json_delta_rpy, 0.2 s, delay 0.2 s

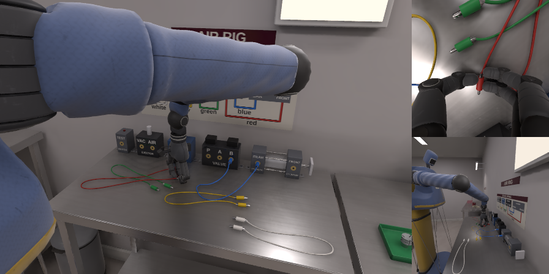R 739 -194 1, -1 1 -100, 74 67 0, 7, tips 0 -15 157, 15 14 159, -15 15 158. Base. Camera -143 -530 636, 88 23 -43, 25 -97 1

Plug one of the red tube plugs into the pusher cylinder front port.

{"arm": {"position": {"x": 0.4, "y": -0.6, "z": 6.7}, "grip": 0.00, "index": {"index_x": 0.0, "index_y": -1.6, "index_z": -0.6}, "middle": {"middle_x": 0.0, "middle_y": -1.4, "middle_z": 0.0}}}
